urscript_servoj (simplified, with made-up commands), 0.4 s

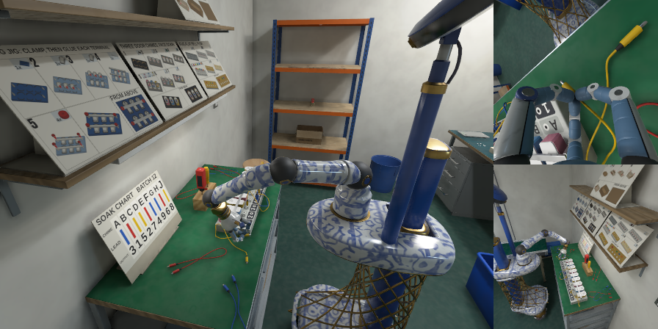R joints -38 72 -39 69 30 81 -29, 497 112 43, -45 -24 -86, 76 40 -51, 4, tips 0 -11 130, 9 3 133, -9 3 133. Torso joints 590. Base. Camera 247 990 837, 23 -87 -43, -97 -26 0
servoj([-0.6661, 1.2573, -0.6794, 1.2087, 0.5160, 1.4082, -0.5038])
rq_move(248)
set_thumb([0.000, -0.011, 0.130])
set_index([0.009, 0.003, 0.133])
set_middle([-0.009, 0.003, 0.133])
set_torso([0.590])
set_base([0.000, 0.000, 0.0000])

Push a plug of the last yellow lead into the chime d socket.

servoj([-0.6693, 1.2297, -0.6842, 1.2164, 0.5014, 1.4301, -0.5035])
rq_move(255)
set_thumb([0.000, -0.007, 0.128])
set_index([-0.002, -0.001, 0.125])
set_middle([0.002, -0.001, 0.125])
